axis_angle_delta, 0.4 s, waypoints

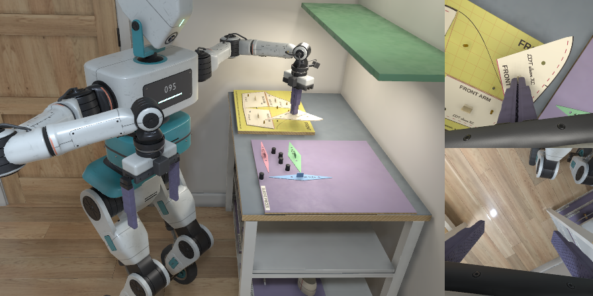R 349 -269 167, 0 0 -100, 0 100 0, 128. L 253 631 88, 0 0 -100, 97 -25 0, 1. Base. Camera 941 -781 795, -52 69 -51, 79 62 3

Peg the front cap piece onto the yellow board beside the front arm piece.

right position: 0.0 0.0 0.0
left position: -5.2 2.7 -0.5; rotation: -0.01 0.01 1.00 25.5; gripper: 0.0
base: 0.0 0.0 0.0
